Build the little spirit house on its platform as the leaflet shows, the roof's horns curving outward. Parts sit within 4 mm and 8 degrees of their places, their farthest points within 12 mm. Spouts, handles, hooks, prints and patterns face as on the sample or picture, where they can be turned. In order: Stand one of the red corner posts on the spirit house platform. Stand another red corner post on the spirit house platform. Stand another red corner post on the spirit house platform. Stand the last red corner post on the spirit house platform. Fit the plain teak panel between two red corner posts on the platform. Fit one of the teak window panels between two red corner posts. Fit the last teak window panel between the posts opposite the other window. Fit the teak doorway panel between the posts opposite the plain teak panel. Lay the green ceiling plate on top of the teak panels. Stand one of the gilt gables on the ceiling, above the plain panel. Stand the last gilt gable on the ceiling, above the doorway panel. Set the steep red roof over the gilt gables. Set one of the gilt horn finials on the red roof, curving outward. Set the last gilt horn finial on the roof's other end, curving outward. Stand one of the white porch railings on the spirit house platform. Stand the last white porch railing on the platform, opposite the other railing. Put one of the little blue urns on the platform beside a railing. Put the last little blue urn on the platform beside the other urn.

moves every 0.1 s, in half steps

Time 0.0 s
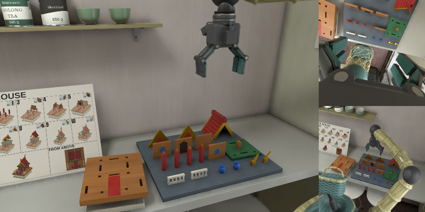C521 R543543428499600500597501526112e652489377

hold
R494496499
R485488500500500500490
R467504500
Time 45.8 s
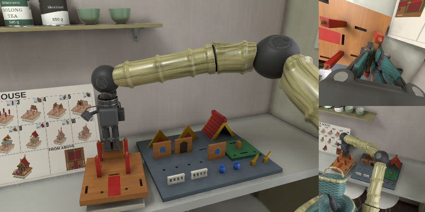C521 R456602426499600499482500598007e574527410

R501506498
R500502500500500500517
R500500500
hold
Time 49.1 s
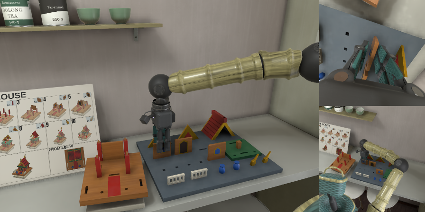C521 R498616448500600499469501595027e613534421

hold
R500500500500500500473
hold
hold
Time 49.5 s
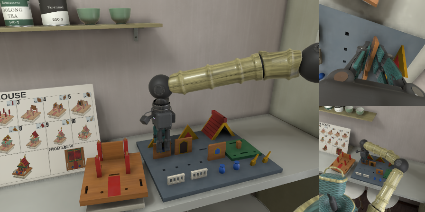C521 R498616448499600499469501595008e613534421

hold
hold
hold
R498496499
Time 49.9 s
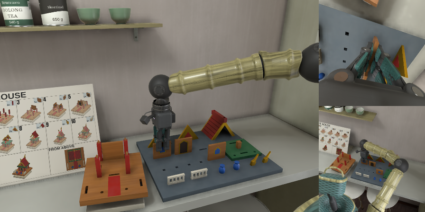C521 R498616448499600499469501595007e613534421

R498484499
R498468499
R497446497500510500500e499476488
R492430494500522500500e495468482
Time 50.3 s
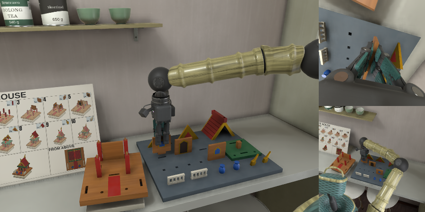C521 R498607447499600499475501597007e613531420

R484430491500530500500e488462479
R480442486501534498500e481464478
R475448482500536500500
R472454480500538500500
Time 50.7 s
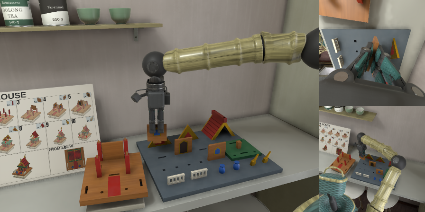C521 R494596445499600499497501600007e610523415

R468456479500538500500
R463460474500538500500
R461462474500536500500e465474475
R462466472500536500500e462476476
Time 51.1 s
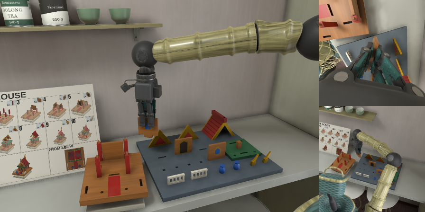C521 R485586439499600499529501596007e602515409

R460470471500538500500e461474475
R456472471500538500500e457474474
R455474469500536500500e456476471
R455476469500536500500e456478471
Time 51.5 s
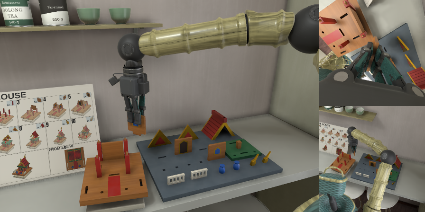C521 R476580432500600499555501584007e593510403

R455478469500536500500e457480469
R455478469500538500500e455480469
R455480469500538500500e455482469
R455480469500536500500e456484467
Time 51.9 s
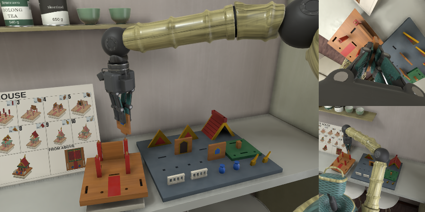C521 R467575426500600499574501567007e583505396

R453484468500536500500e455486469
R452488470502538501500e453488468
R451494467502536501500
R452500465499536502500
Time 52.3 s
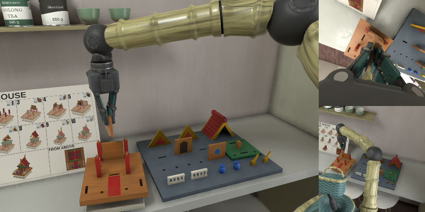C521 R456573419500600500590500544007e572503389

R455514469499538502500
R461530474500534500500
R473542481500524500500
R487546490500512500500e486510502
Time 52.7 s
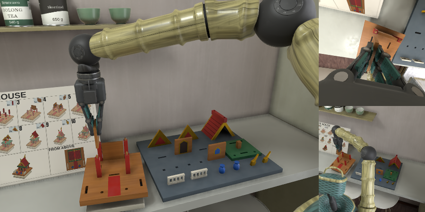C521 R448579413500600500598500521007e563503383

R497532497499504502500e496510509
R500514500e499506506
R500502500
hold
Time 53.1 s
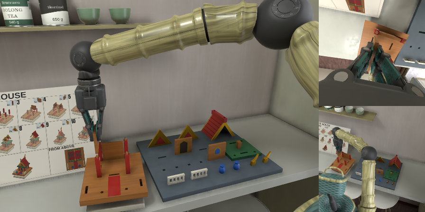C521 R447583413499600499598501519007e563504385

R500500500
hold
hold
R500500500500502500500
R502502501502502501500
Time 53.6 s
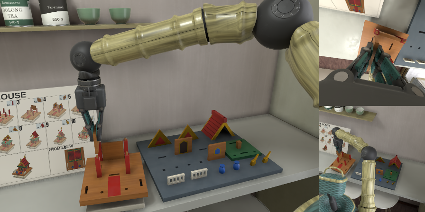C521 R447584413499600499598501518007e563504385

R502504501
R502506501
R500510500
R500512500
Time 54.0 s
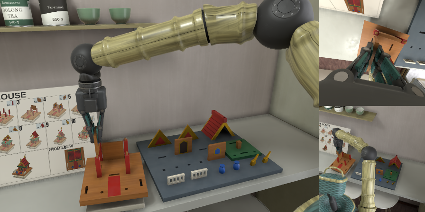C521 R448585413499600500598501518007e563504384

R500508500
hold
hold
R500510500
